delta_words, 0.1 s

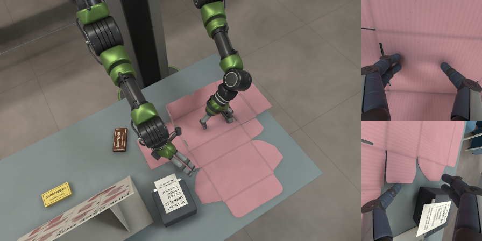R -36 932 332, 52 80 -29, 58 -58 -57, 82, tips 0 -51 145, 12 48 147, -12 48 147. L 96 985 537, 1 100 -1, -89 0 -46, 80, tips 0 48 145, 12 -49 146, -12 -50 146. Base. Camera 1004, -4 87 48, 100 4 0

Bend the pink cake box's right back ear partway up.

R right 19 up 15 away 9 tipaway 3 cw 3 tipright 4 close 2t500503500i500500500m500500500 L left 2 down 13 away 6 tipaway 0 close 2t500500501i500502501m500503501 B500500500
